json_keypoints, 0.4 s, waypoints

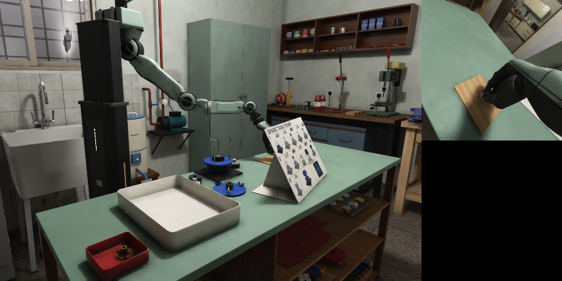R 440 -682 63, 0 -1 -100, 16 -99 1, 4, tips 20 46 148, 31 67 150, 8 70 149, -13 50 69. Base. Camera -1015 -1227 457, 82 53 -22, 55 -84 0
{"arm": {"points": [439.7, -680.9, 182.9, 437.7, -669.8, 62.9, 441.7, -693.3, 63.0], "thumb": [20.1, 45.5, 148.1], "index": [31.0, 67.1, 149.9], "middle": [8.0, 69.9, 149.3], "ring": [-13.4, 50.4, 68.5]}, "base": [0.0, 0.0, 0.000]}

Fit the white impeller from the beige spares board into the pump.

{"arm": {"points": [387.6, -662.9, 231.2, 385.9, -652.5, 111.2, 389.2, -672.2, 111.2], "thumb": [22.1, 62.5, 142.1], "index": [29.2, 59.1, 146.7], "middle": [7.1, 60.8, 145.3], "ring": [-13.3, 50.4, 68.2]}, "base": [-0.3, 0.0, 0.000]}
